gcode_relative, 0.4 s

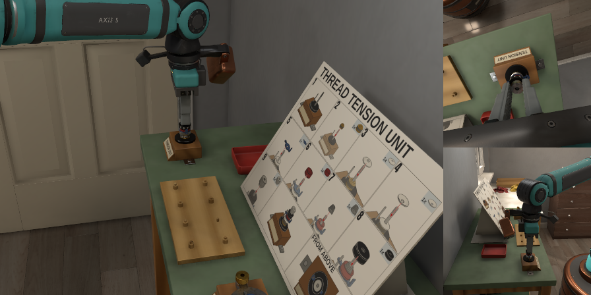R 508 503 87, 0 0 -100, -26 97 1, 19. Camera 664 -533 616, -6 86 -50, 100 8 2

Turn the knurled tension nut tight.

G91 G1 X0.8 Y0.3 Z0.0 A0.1 B0.2 C-47.9 S11.1
